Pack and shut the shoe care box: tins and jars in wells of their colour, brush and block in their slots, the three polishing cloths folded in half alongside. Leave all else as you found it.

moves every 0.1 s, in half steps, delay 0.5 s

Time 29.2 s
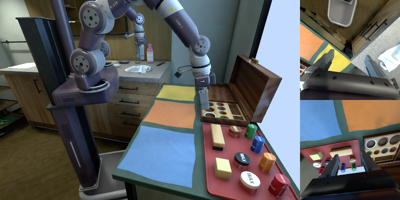C527 R556574381520598495525499597065e492472389 L483547504500600501472499596094e429450488

R486500472500506500500 B500500515
R484498472500506500500 B500500515
R485498470500506500500 B500500515
R484498467500506500500 B500500516
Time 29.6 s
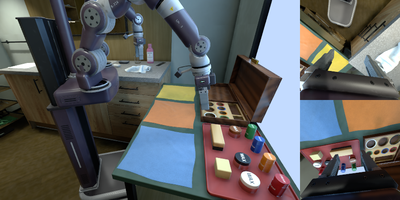C527 R556574381520598495526500597065e493471389 L481547506500600501469499595094e427450488

R483498464500508500500 B500500518
R483498466500508500500 B500500518
R482498463498508499500 B500500519
R483498463498508499500 B500500519
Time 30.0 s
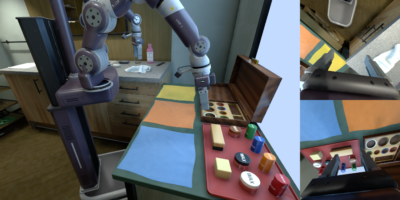C527 R556574381520598495526499597065e494470389 L478547509500600500465499594094e425450489

R481498462500508500500 B500500520
R480498461500508500500 B500500521
R481498460500508500500 B500500521
R481498457500510500500 B500500521
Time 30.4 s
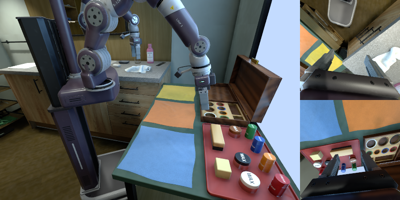C527 R556574380520598496526499597065e494469390 L474547512500600500460499592094e422450489

R479496456497510501500 B500500522
R479496458497508501500 B500500523
R478498456500508500500 B500500523
R478500453500510500500 B501500523
